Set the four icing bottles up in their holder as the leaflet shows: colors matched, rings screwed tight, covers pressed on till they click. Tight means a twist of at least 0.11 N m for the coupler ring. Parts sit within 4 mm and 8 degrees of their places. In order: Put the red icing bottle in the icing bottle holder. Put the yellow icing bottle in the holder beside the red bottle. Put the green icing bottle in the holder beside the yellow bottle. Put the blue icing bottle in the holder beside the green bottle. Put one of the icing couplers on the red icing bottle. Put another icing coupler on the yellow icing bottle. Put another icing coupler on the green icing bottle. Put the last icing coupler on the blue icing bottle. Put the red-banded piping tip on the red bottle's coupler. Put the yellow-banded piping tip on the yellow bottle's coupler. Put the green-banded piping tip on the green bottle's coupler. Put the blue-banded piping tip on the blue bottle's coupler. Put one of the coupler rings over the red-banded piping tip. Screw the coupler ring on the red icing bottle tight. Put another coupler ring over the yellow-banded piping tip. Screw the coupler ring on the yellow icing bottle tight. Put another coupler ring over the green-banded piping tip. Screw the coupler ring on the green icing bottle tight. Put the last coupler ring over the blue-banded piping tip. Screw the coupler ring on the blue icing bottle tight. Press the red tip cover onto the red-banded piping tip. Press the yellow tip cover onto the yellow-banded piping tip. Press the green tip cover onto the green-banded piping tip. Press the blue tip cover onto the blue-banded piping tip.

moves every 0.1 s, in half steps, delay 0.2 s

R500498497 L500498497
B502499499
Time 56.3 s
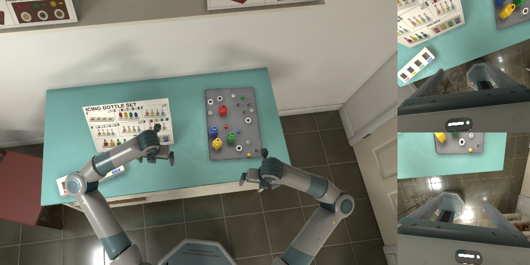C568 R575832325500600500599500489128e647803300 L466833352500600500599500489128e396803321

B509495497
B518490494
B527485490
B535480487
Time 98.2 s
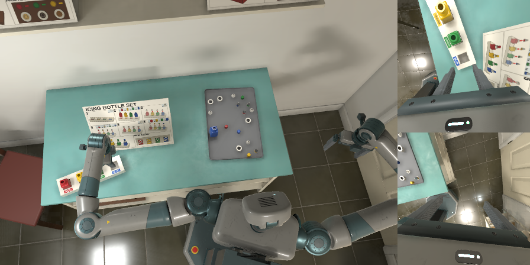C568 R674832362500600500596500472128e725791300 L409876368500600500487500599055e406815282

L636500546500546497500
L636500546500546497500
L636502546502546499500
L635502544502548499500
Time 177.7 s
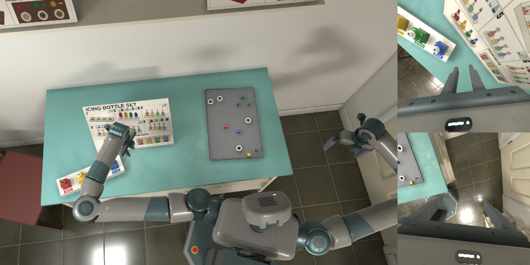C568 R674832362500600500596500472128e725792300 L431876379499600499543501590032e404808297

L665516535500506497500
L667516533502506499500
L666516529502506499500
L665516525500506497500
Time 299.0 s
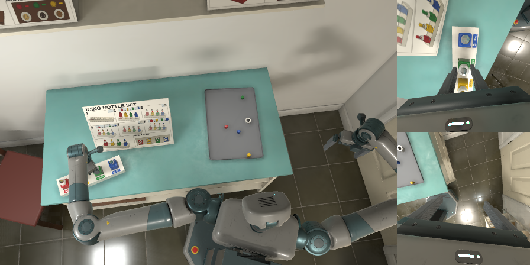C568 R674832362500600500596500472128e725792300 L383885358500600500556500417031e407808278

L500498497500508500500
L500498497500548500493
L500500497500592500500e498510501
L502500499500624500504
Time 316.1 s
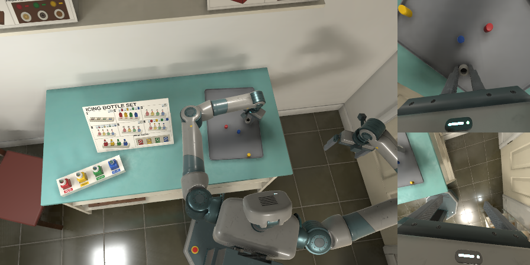C568 R674832362500600500596500472128e725791300 L585905433500600500420500560031e504840407

L390450459497468500500
L375464456497458500500
L371472454498454501500
L369478450498452501500
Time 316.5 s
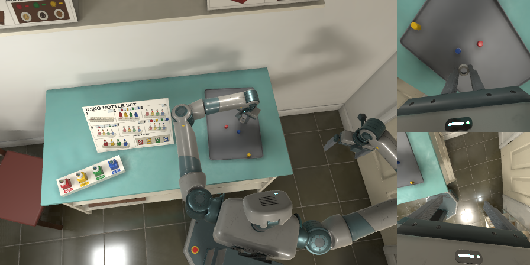C568 R674832362500600500596500472128e725791300 L574895428501600501414500552031e491835406

L369478450498452501500
L369480450498452501500
L370480449498452501500
L370480449498452501500
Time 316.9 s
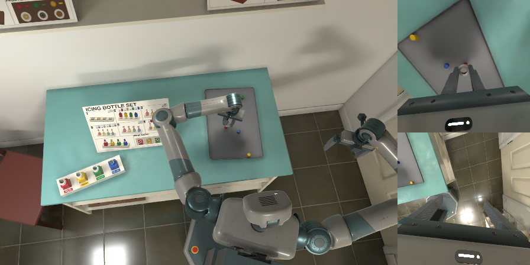C568 R674832362500600500596500472128e725792300 L552891421501600501404500527031e470834400

L370478449498452501500
L369480450498452501500
L370480452498452501500
L372480451497452500500
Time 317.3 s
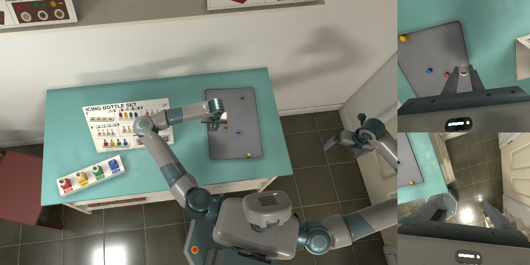C568 R674832362500600500596500472128e725792300 L530887412500600501400500499031e449832389

L372478451497452500500
L372478451498452501500
L372478451498452501500
L373478450498452501500
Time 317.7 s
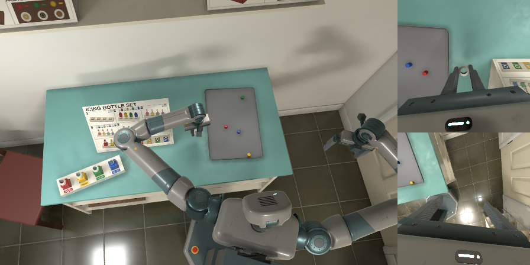C568 R674832362500600500596500472128e725792300 L508884405501600500404501471031e430828372

L372478451498452501500
L373478450498454501500
L372478451501454502500
L373478452501452502500
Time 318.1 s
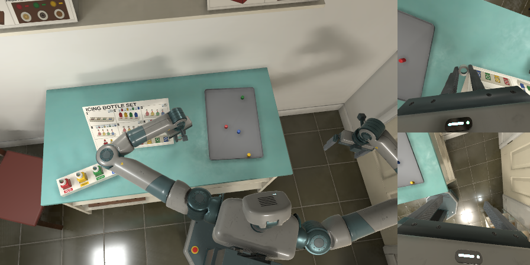C568 R674832362500600500596500472128e725792300 L487881396501600500416500445031e415822350

L373478450500452500500e464466365
L373478450498452501500
L373478450500452500500
L372478451498452501500
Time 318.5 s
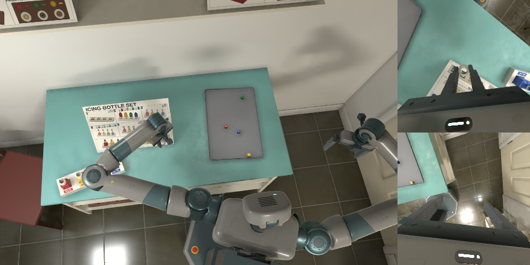C568 R674832362500600500596500472128e725792300 L465877389500600500435500424031e407814326

L372478451500454503500
L374478451500454503500e500480396
L374478451501454502500e505482406
L373478450501454502500e508488417
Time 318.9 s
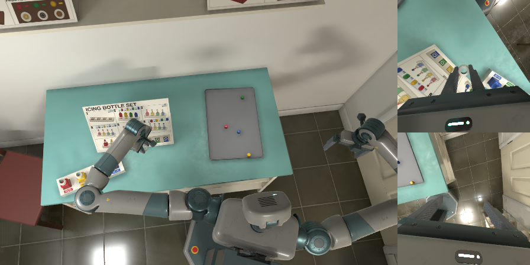C568 R674832362500600500596500472128e725792300 L443874381501600500459500409031e404809305

L373480450498458501500e508488424
L381484454500468503500e509490438
L395490459500480503500e508490454
L423502470e506494468
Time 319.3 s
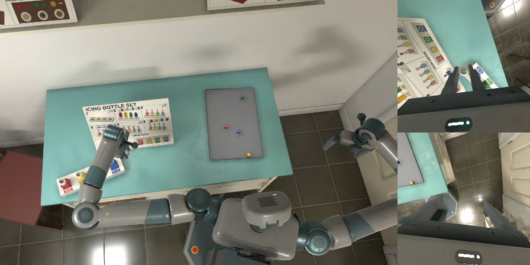C568 R674832362500600500596500472128e725792300 L421870372501600500484500401031e405807289

L450510480e503502480
L476512488e501502492
hold
hold
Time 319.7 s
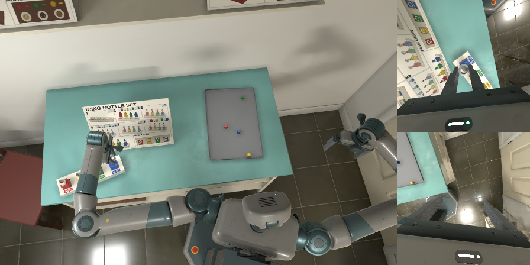C568 R674832362500600500596500472128e725792300 L406870367500600500493500400031e406806282

hold
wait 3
L504496499
hold
hold
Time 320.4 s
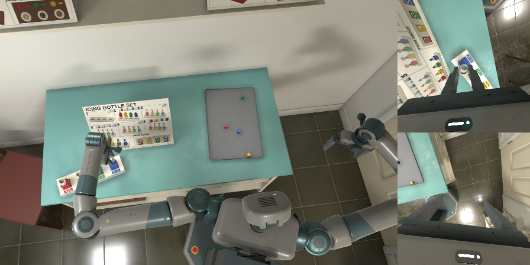C568 R674832362500600500596500472128e725791300 L405871366500600500493500400031e406806282

hold
hold
L493508498502498499500
L486520498
L483532497
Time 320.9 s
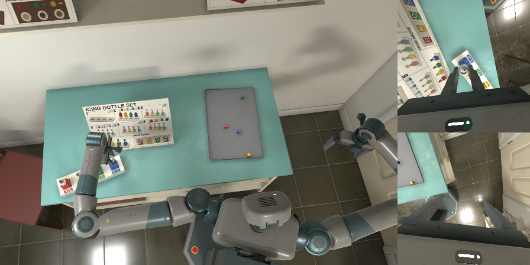C568 R674832362500600500596500472128e725791300 L406871367500600500493500400031e406806282

L485540496500500500500
L490542497
L496540498
L500532497e498512501
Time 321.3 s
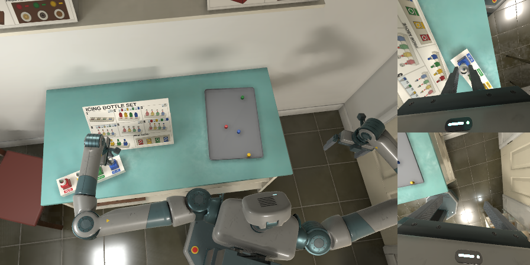C568 R674832362500600500596500472128e725791300 L403876367501600500494500400031e406806282

L502526496
L502520499
L500518497
hold
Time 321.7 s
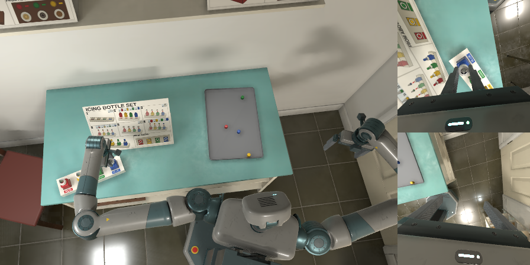C568 R674832362500600500596500472128e725792300 L403883367500600500493500400031e406808282

hold
hold
L502500499500542500500
L502500499500584500500e500504503
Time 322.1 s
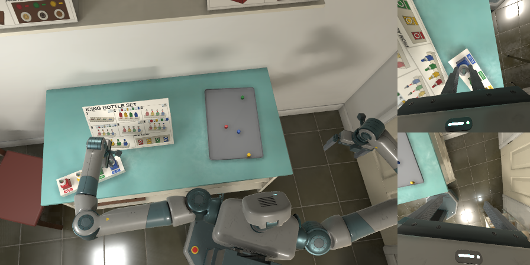C568 R674832362500600500596500472128e725791300 L403885366500600500493500400031e406808282

L502502499500618500500
L502502499502626499500e499512498
L502502499502630499500
L502502499502630499500e499512498
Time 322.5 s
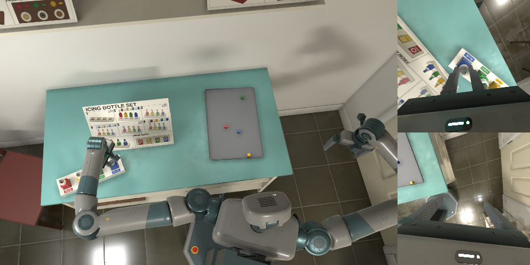C568 R674832362500600500596500472128e725792300 L403885366500600500449500414031e406809282

L502502499500630500500
L502502499500630500500e500508503
L502502499500630500500
L502502499500630497500e499512498
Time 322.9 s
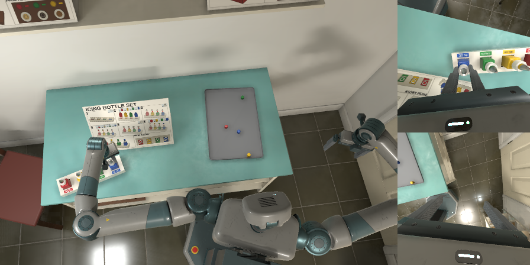C568 R674832362500600500596500472128e725791300 L403885366500600500407500463031e406810282

L502502499500630497500
L502502499500630497500e499508498
L502502499500630500500
L502502499500630500500e500508503
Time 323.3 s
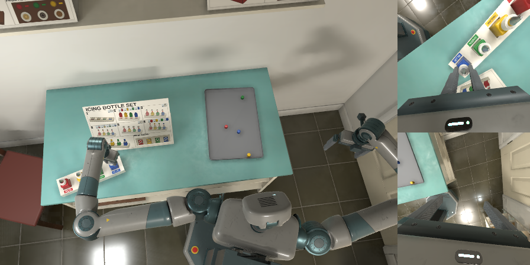C568 R674832362500600500596500472128e725791300 L402885366500600500407500537031e406811282

L502502499500630500500
L502502499499630498500e499510506
L502502499499630498500
L502502499499630498500e498510501
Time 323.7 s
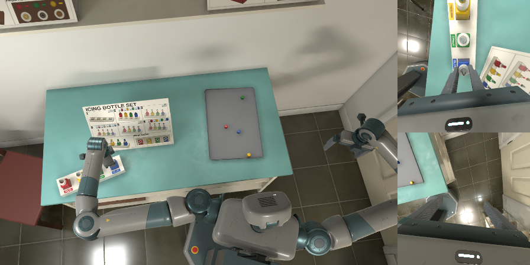C568 R674832362500600500596500472128e725792300 L402885367500600500458500591031e406811282

L503502498500630500500
L503502498500630500500e500506503
L502502496500632500500
L502502496499624498500e500508503
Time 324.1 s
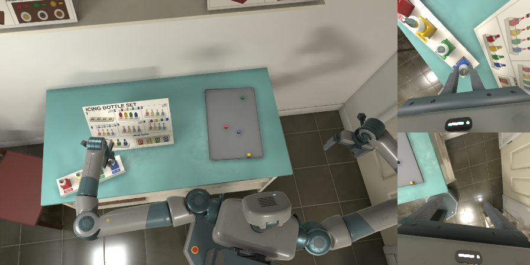C568 R674832362500600500596500472128e725791300 L402885367500600500532500595031e406812282

L500502497499588498500
L500502497499548498500
hold
hold
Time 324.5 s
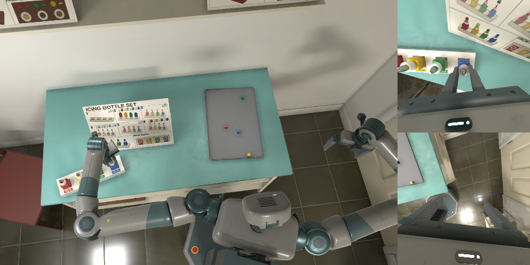C568 R674832362500600500596500472128e725792300 L403885367500600500587500549031e406813282

hold
L502500496500500500500
L502500496500500500510
hold
hold
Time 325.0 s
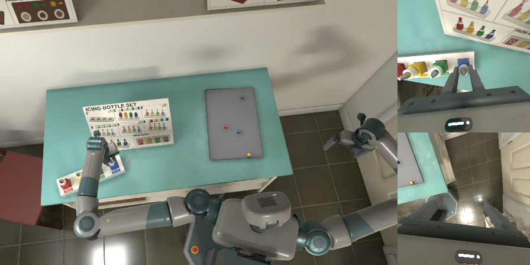C568 R674832362500600500596500472128e725792300 L403885367500600500589500545031e406813282

hold
L500498497500474500500
L502498499500430500500e499498506
L502498499500390500500
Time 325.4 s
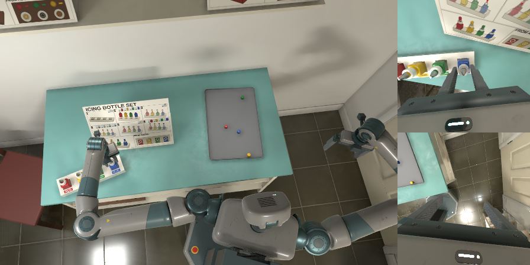C568 R674832362500600500596500472128e725792300 L403886367500600500589500545041e406813282

L502498499500368500500e500496503
L500498497500360500500
L500498497500358500500e500500503
L500498497500358500500
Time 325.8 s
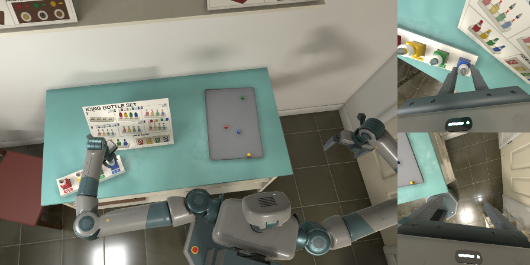C568 R674832362500600500596500472128e725792300 L403886367500600500555500583041e406812282

L502498499501358502500e500500503
L502498499501360502500
L502496499500360500500e500498500
L500496497500358500500
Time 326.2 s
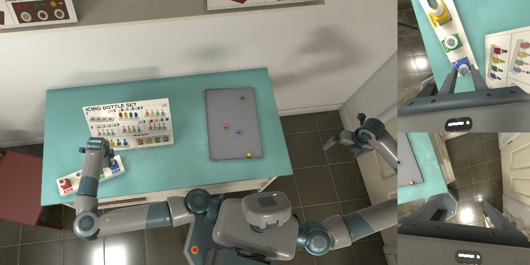C568 R674832362500600500596500472128e725792300 L403886367500600500475500597041e406811282

L500496497500358500500e500498500
L500498497500358500500
L500498497500358500500e500498500
L500498497500358500500
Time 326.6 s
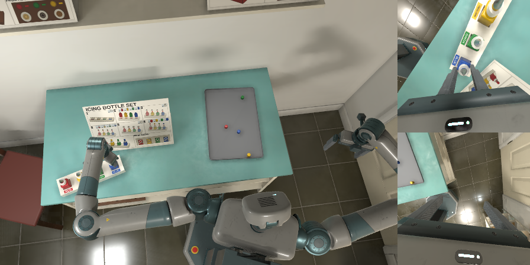C568 R674832362500600500596500472128e725792300 L403886367500600500412500547041e406810282

L502498499500358500500e500500503
L502498499500358500500
L502498499500358500500e500496500
L500496497498360501500
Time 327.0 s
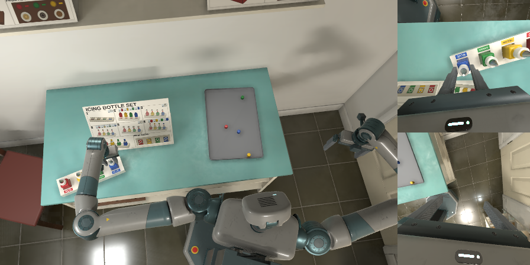C568 R674832362500600500596500472128e725792300 L403886367501600500406500466041e406810282

L500496497498360501500e500496500
L502496499500358503500
L502498499501358502500e500498500
L502498499501384502500
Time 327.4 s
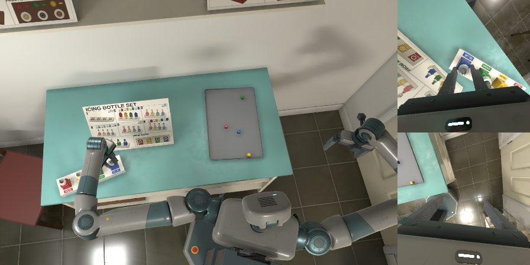C568 R674832362500600500596500472128e725791300 L403886366501600500462500408041e406808282

L500498497500428500500
hold
hold
L500498497500498500486
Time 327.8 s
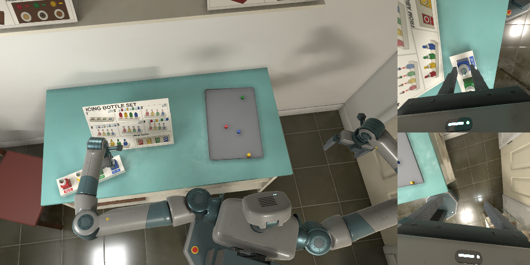C568 R674832362500600500596500472128e725791300 L403886367500600500530500405041e406808282

hold
hold
L500498497500500500494
L500498497500526500500
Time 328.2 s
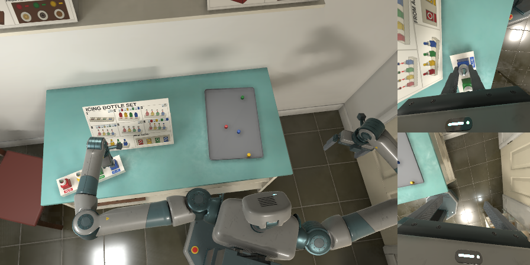C568 R674832362500600500596500472128e725791300 L403886367500600500534500406031e406808282

L500498497500570500500e500504500
L502498499500610500500
L502498499500632500500e499512498
L502498499500640500500
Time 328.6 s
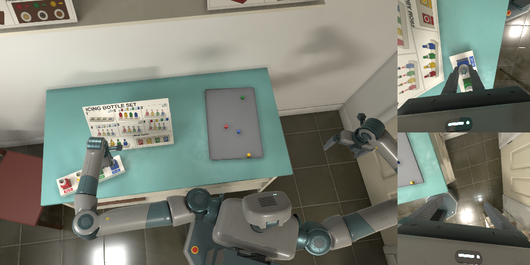C568 R674832362500600500596500472128e725791300 L403886367500600500521500402030e406808282

L503498498502642499500e499510496
L503498498502642499500
L503498498502642499500e500510503
L502498499500642500500
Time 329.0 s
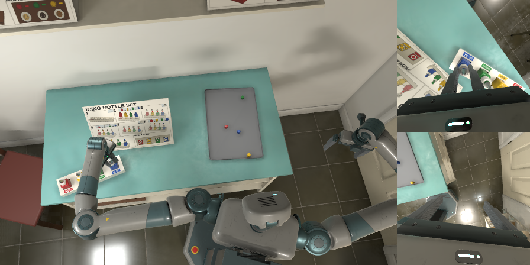C568 R674832362500600500596500472128e725791300 L402886367500600500445500417030e406809282

L502498499500642500500e500508503
L502498499499642498500
L502498496499642498500e498510501
L502500496500642497500
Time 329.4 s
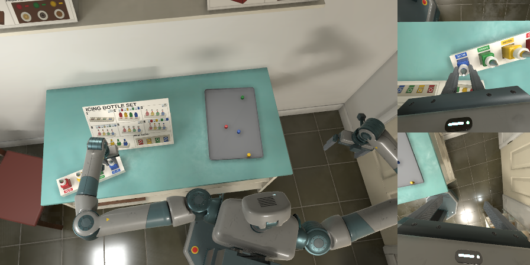C568 R674832362500600500596500472128e725792300 L402886367500600500401500485030e406810282

L502500496502642499500e500508500
L503500498500640500500e500506503
L503498498500640500500
L503498498499642498500e498508501
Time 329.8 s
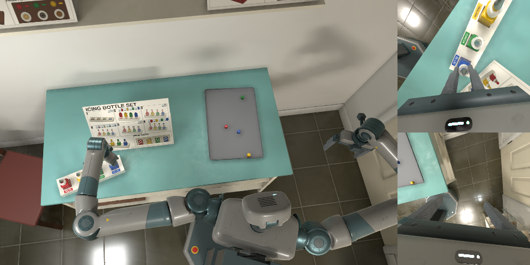C568 R674832362500600500596500472128e725791300 L402886367500600500423500563030e406811282

L502500499499642498500
L500500497499642498500e498512501
L503500498500642500500
L503498498500642500500e500508503
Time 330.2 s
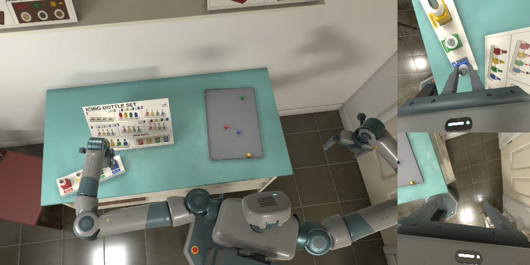C568 R674832362500600500596500472128e725791300 L402886367500600500495500600030e406812282

L503498498500642500500
L500498497499616498500
L500498497499572498500e499504506
L500498497500532500500
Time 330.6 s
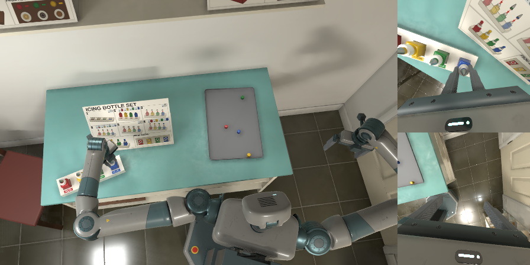C568 R674832362500600500596500472128e725792300 L403886367500600500577500564030e406812282

hold
hold
hold
L502498496500500500511
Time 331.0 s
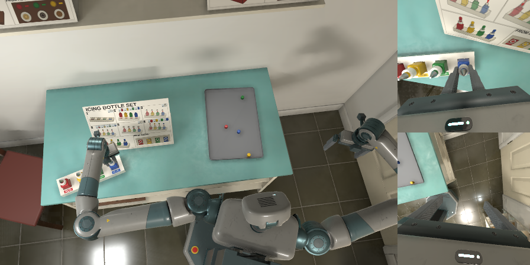C568 R674832362500600500596500472128e725792300 L403886367500600500589500545030e406813282

hold
hold
L502498499
L502498499500492500500
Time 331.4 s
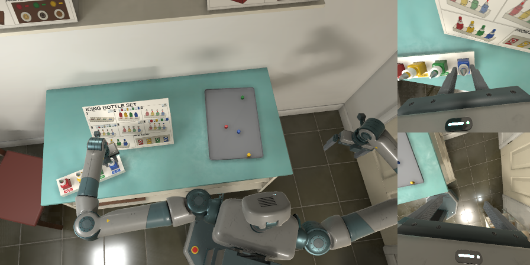C568 R674832362500600500596500472128e725792300 L403886366500600500589500545041e406813281

L500498500500454500500
L500498497500408500500e499498506
L500498497500376500500
L500498497500362500500e500498503
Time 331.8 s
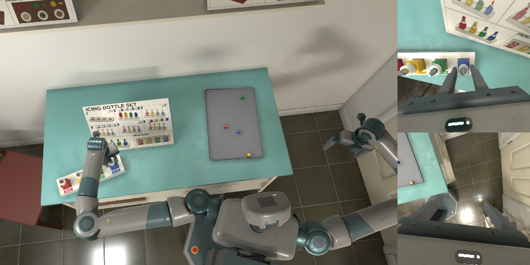C568 R674832362500600500596500472128e725792300 L403886367500600500582500557041e406813282

L502498499500360500500
L502498499500358500500e500498503
L502496499500358500500
L500498497501358502500e500500500
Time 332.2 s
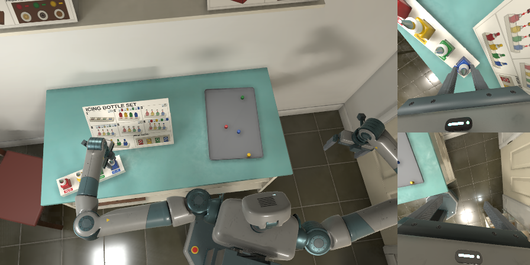C568 R674832362500600500596500472128e725792300 L403886366500600500517500599041e406812282

L500498497501358502500
L500498497501358502500e500500500
L500498497500358500500
L502498499500360500500e500498503
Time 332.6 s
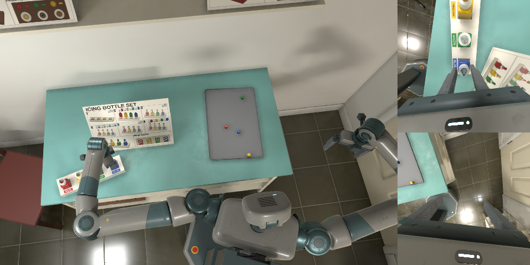C568 R674832362500600500596500472128e725792300 L403886367500600500438500578041e406811282

L502498499500360500500
L502496499500358500500e500498500
L500496497500358500500
L500498497500358500500e500498500
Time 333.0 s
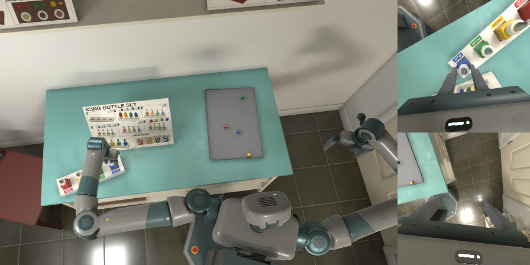C568 R674832362500600500596500472128e725792300 L403886367500600500400500507041e406811282

L500498497501358502500
L502498499501358502500e500496500
L502498499500358500500
L502498499500366500500e500496500
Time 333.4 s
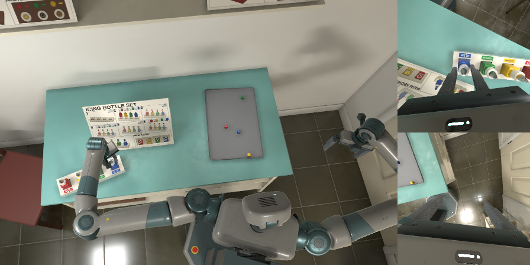C568 R674832362500600500596500472128e725791300 L403886367500600500428500431041e406810282

L500498497500406500500
L500498497500450500500
hold
L500498497500496500485
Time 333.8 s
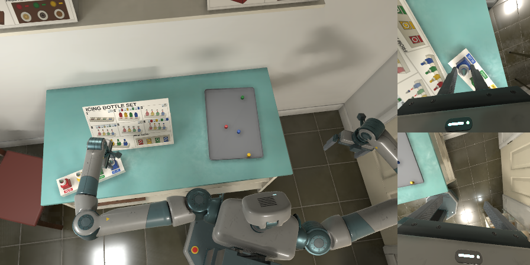C568 R674832362500600500596500472128e725792300 L403886367500600500491500400041e406809282

hold
hold
hold
L502498499500508500500
